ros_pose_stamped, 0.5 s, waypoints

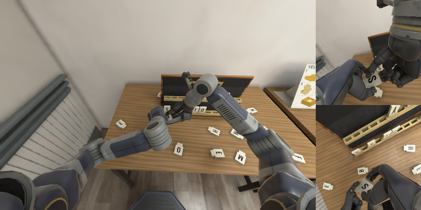R 467 -38 972, -18 78 -60, 42 -49 -76, 35, tips 16 22 124, 22 72 125, 5 72 125, -10 40 66, -21 39 60. L 459 -16 961, 36 -28 -89, -89 -39 -24, 22, tips 15 -21 124, 16 -73 125, 7 -45 63, -10 -43 56, -22 -42 51. Base. Camera 114 3 1418, 69 3 -72, 4 -100 0
right_pose: {position: {x: 0.4672, y: -0.0382, z: 0.9719}, orientation: {x: -0.864, y: -0.235, z: -0.018, w: 0.446}}
right_gripper: {position: 0.0347}
right_thumb: {thumb_x: 0.0156, thumb_y: 0.0220, thumb_z: 0.1243}
right_index: {index_x: 0.0218, index_y: 0.0717, index_z: 0.1252}
right_middle: {middle_x: 0.0046, middle_y: 0.0716, middle_z: 0.1250}
right_ring: {ring_x: -0.0098, ring_y: 0.0401, ring_z: 0.0662}
right_little: {little_x: -0.0214, little_y: 0.0393, little_z: 0.0598}
left_pose: {position: {x: 0.4588, y: -0.0156, z: 0.9610}, orientation: {x: 0.800, y: -0.553, z: 0.232, w: 0.013}}
left_gripper: {position: 0.0224}
left_thumb: {thumb_x: 0.0153, thumb_y: -0.0215, thumb_z: 0.1242}
left_index: {index_x: 0.0156, index_y: -0.0730, index_z: 0.1250}
left_middle: {middle_x: 0.0065, middle_y: -0.0448, middle_z: 0.0625}
left_ring: {ring_x: -0.0101, ring_y: -0.0429, ring_z: 0.0558}
left_little: {little_x: -0.0221, little_y: -0.0422, little_z: 0.0506}
base: {forward: 0.0000, left: 0.0000, turn_left: 0.000}

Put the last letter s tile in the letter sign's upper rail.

right_pose: {position: {x: 0.4672, y: -0.0385, z: 0.9721}, orientation: {x: -0.863, y: -0.235, z: -0.018, w: 0.446}}
right_gripper: {position: 0.0000}
right_thumb: {thumb_x: 0.0192, thumb_y: 0.0520, thumb_z: 0.1194}
right_index: {index_x: 0.0207, index_y: 0.0670, index_z: 0.1252}
right_middle: {middle_x: 0.0039, middle_y: 0.0689, middle_z: 0.1249}
right_little: {little_x: -0.0213, little_y: 0.0395, little_z: 0.0593}
left_pose: {position: {x: 0.4588, y: -0.0157, z: 0.9608}, orientation: {x: 0.800, y: -0.553, z: 0.232, w: 0.013}}
left_gripper: {position: 0.0069}
left_thumb: {thumb_x: 0.0165, thumb_y: -0.0375, thumb_z: 0.1209}
left_index: {index_x: 0.0174, index_y: -0.0565, index_z: 0.1212}
left_ring: {ring_x: -0.0102, ring_y: -0.0431, ring_z: 0.0558}
left_little: {little_x: -0.0216, little_y: -0.0417, little_z: 0.0508}
base: {forward: 0.0001, left: 0.0001, turn_left: 0.000}
